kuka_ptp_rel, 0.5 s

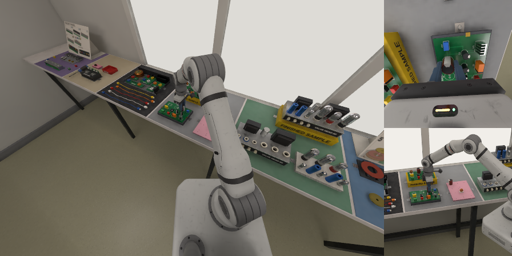R joints -20 47 81 0 51 140, 659 218 52, 1 0 -100, -87 49 -1, 28. Torso joints 521. Base. Head 0 53. Camera -1 150 682, 60 0 -80, 0 -100 0

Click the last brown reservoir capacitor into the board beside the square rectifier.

PTP_REL {A1 -0.02, A2 -0.12, A3 -0.07, A4 -0.03, A5 0.16, A6 0.08}
GRIP(42.9)
